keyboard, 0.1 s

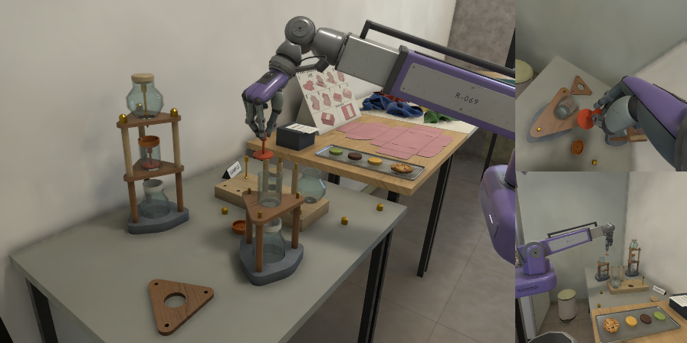R 20 268 847, 0 100 0, -78 0 -63, 5, tips 15 38 122, 23 61 122, 6 56 123, -8 29 64, -17 30 57. Base. Camera 587, 1 40 92, 100 -2 0

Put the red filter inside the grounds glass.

> d5 f5 s14 q3 x5 thumb 0 -1 0 ring 0 0 1 little 0 0 2
